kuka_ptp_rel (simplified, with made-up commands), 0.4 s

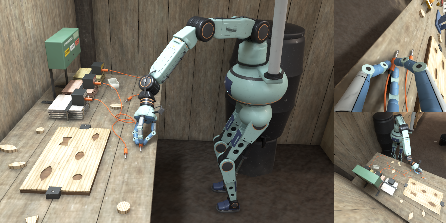R joints -35 73 57 -105 -34 140, 537 568 835, 8 76 -65, 96 11 25, 13, tips 0 -6 147, 16 9 147, -6 18 148. Torso joints 310. Base. Camera 480 1618 1529, -3 -88 -47, -100 2 3

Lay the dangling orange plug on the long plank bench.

PTP_REL {A1 0.01, A2 0.37, A3 -0.48, A4 -0.03, A5 -0.16, A6 0.02}
GRIP(0.3)
SET_thumb({thumb_x 0.0, thumb_y -16.4, thumb_z 4.4})
